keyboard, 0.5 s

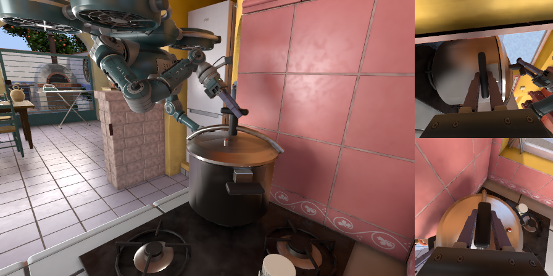R 110 104 676, 66 71 -24, -34 0 -94, 30. L 71 278 873, 39 0 -92, 0 -100 0, 16. Camera 486, 1 28 96, 100 -4 0

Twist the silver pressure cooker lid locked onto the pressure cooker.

R> a2 f1 s5 e22 x30 L> x16
